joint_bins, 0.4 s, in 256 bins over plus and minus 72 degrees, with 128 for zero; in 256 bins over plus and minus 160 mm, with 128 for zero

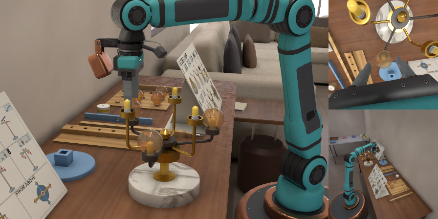R joints -54 11 82 0 87 35, 480 572 225, 0 0 -100, -32 95 0, 70. Base. Camera -48 1437 537, 42 -85 -32, -89 -45 2

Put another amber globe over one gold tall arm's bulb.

138 123 130 128 131 117 169 128 128 128
